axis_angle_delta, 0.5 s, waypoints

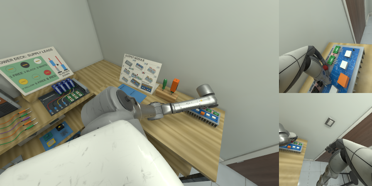R 560 -47 405, 0 0 -100, 100 0 0, 104, tips 9 -10 133, 25 112 135, 7 113 135, -11 113 131. L 750 234 53, 0 2 -100, -99 14 0, 10, tips 17 -32 122, 18 -70 123, 7 -47 78, -11 -44 69. Base. Head 63 45. Camera 94 73 660, 32 63 -70, 89 -46 0

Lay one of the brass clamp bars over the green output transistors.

right position: 0.0 0.0 0.0; rotation: 0.23 -0.97 -0.05 0.1
left position: -1.0 0.7 2.5; rotation: 0.02 -0.02 1.00 0.2; thumb: 0.1 0.0 0.0; index: 0.0 0.0 0.0; middle: 0.0 0.0 0.1; ring: 0.0 0.1 0.2
base: 0.0 0.0 0.0
